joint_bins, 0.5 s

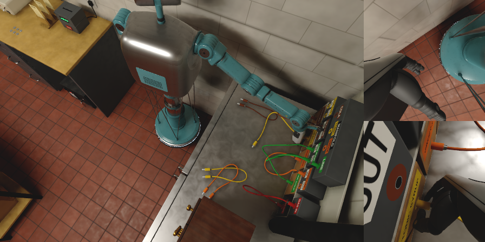R joints -8 59 127 39 -16 -73 100, -92 -890 1109, 48 -62 -62, -69 16 -70, 12, tips 17 28 106, 17 66 108, 7 42 70. L joints 6 6 -33 24 18 -38 25, 93 231 657, -75 -4 -66, -65 -16 75, 96, tips 15 12 123, 21 -106 124, 4 -106 125. Torso joints 526. Base. Camera -699 -467 2282, 33 20 -92, 41 -91 -5

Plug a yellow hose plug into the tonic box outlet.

156 102 109 186 131 106 116 29 128 128 128 128 128 128 127 131 132 128 128 128 128 128 128 128 255 128 128 128 128 128 128 128 128 128 128 128 128 128
